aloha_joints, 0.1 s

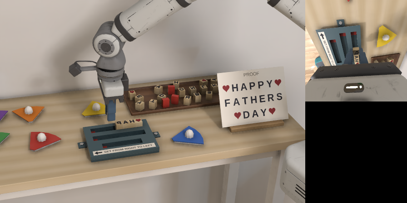R joints -46 50 79 -8 47 -26, 536 454 67, 12 -2 -99, 97 -23 13, 19. Torso joints 497. Base. Camera -492 886 743, 76 -41 -50, -47 -88 1
[-0.797, 0.877, 1.382, -0.145, 0.818, -0.449, 0.17, 0.497, 0.000, 0.000, 0.000]

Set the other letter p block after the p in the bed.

[-0.795, 0.900, 1.382, -0.149, 0.795, -0.447, 0.00, 0.497, 0.000, 0.000, 0.000]
